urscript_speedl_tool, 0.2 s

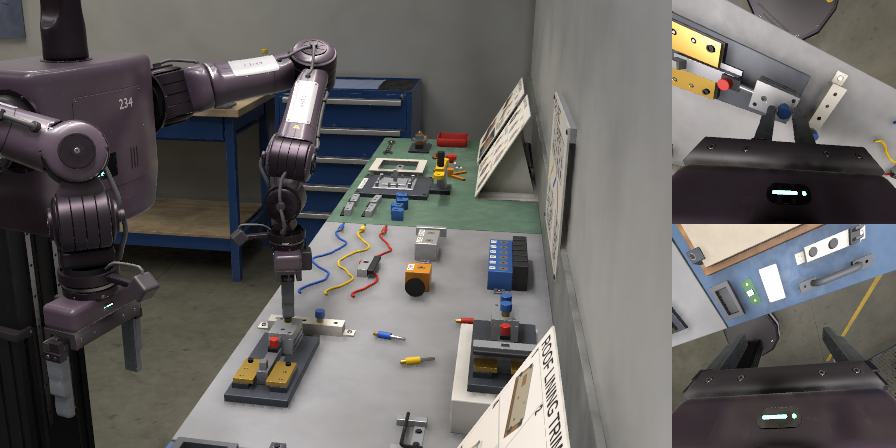R -289 483 865, 0 100 0, -43 0 -90, 110. L -93 608 1370, 0 100 0, -12 0 99, 25. Base. Camera 694, 0 31 95, 100 1 0

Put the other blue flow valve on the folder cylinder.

speedl(in_tool([0.000, 0.000, 0.000, 0.00, 0.00, 0.00]), a=5) # right
rq_move(0) # right
speedl(in_tool([-0.005, 0.005, -0.063, 0.00, 0.00, -0.17]), a=5) # left
rq_move(182) # left
set_base([0.000, 0.000, 0.00])
